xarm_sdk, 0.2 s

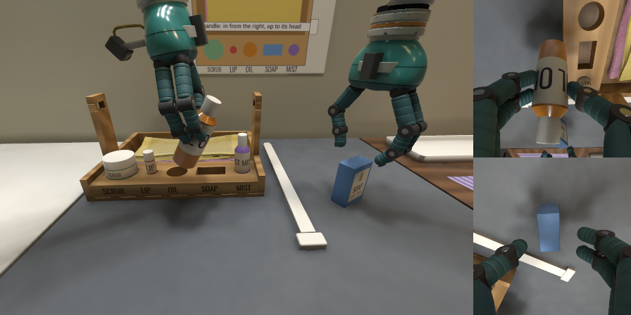R 473 -258 868, 1 0 -100, -91 -41 -1, 55, tips 0 -37 146, 12 35 147, -12 35 147. L 500 0 903, -4 -17 -98, 98 -22 -1, 31, tips 0 24 145, 12 -23 147, -12 -25 146. Base. Head -9 26. Camera 194 -14 998, 89 -14 -43, -15 -99 0
right.set_servo_cartesian([472.6, -257.8, 868.3, -179.6, 0.0, -65.9])
right.set_gripper_position(371)
right.move_thumb(0.0, -36.7, 145.5)
right.move_index(11.5, 35.5, 146.6)
right.move_middle(-11.5, 35.3, 146.9)
left.set_servo_cartesian([500.4, -0.4, 903.4, -179.7, 10.1, 77.5])
left.set_gripper_position(206)
left.move_thumb(0.0, 23.7, 145.1)
left.move_index(11.5, -23.0, 146.6)
left.move_middle(-11.5, -24.9, 146.2)
base.move(0.0, 0.0, 0.0)
head.move(-8.6, 25.8)

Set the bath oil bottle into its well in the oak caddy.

right.set_gripper_position(372)
right.move_thumb(0.0, -37.0, 145.5)
right.move_index(11.5, 35.1, 146.6)
left.set_servo_cartesian([516.8, 12.3, 907.5, -179.8, 17.1, 83.6])
left.set_gripper_position(109)
left.move_thumb(0.0, 14.0, 141.8)
left.move_index(11.5, -15.1, 144.6)
left.move_middle(-11.5, -17.4, 144.4)
base.move(-0.1, 0.0, 0.0)
head.move(-8.5, 25.8)
